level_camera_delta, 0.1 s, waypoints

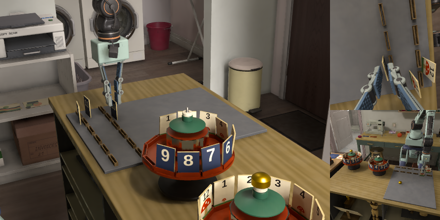R -170 507 1251, -1 100 0, -87 -1 -49, 16. Base. Camera 582, -1 40 92, 100 3 0

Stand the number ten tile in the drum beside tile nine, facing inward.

R500510500500499500500 B500500500
